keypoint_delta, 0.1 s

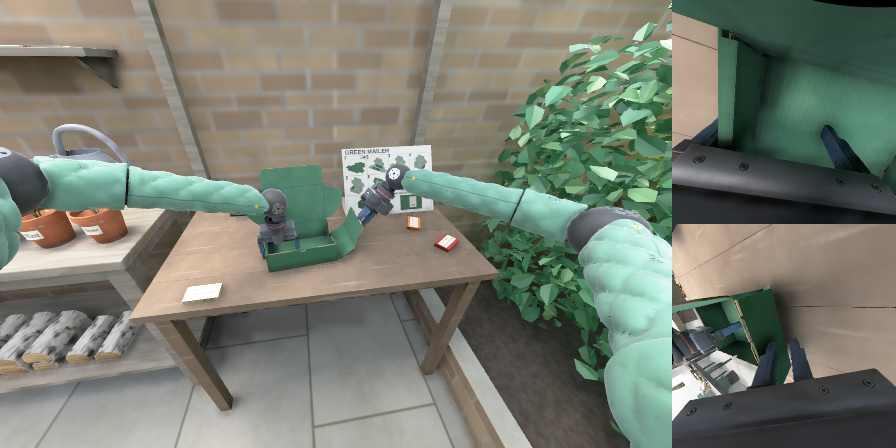R 90 488 714, -59 79 -15, 77 61 20, 18. L -199 570 639, -1 100 1, 97 1 24, 108. Base. Head -9 34. Camera 1385, 0 57 82, 100 0 0

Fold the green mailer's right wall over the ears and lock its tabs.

R478487494483484497494499499 L505512500495505501487494498 B500500500 E500500
